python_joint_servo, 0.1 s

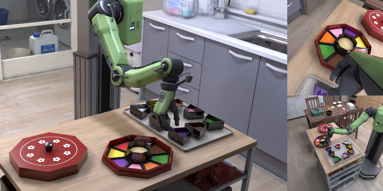R joints 44 19 76 -112 97, 620 -347 82, 29 33 -90, -21 -89 -40, 16, tips 15 31 125, 24 62 125, 6 63 125, -10 40 66. Torso joints 666. Base. Camera 1363 -1515 788, -56 73 -39, 78 62 5
arm.servo_j([0.765, 0.338, 1.321, -1.947, 1.693])
arm.gripper.move(0.016)
arm.move_thumb(0.015, 0.031, 0.125)
arm.move_index(0.024, 0.062, 0.125)
arm.move_middle(0.006, 0.063, 0.125)
arm.move_ring(-0.010, 0.040, 0.066)
torso.move(0.666)
base.move(0.000, 0.000, 0.000)

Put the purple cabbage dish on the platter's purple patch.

arm.servo_j([0.765, 0.313, 1.334, -1.961, 1.722])
arm.gripper.move(0.017)
arm.move_middle(0.006, 0.064, 0.125)
arm.move_ring(-0.010, 0.041, 0.066)
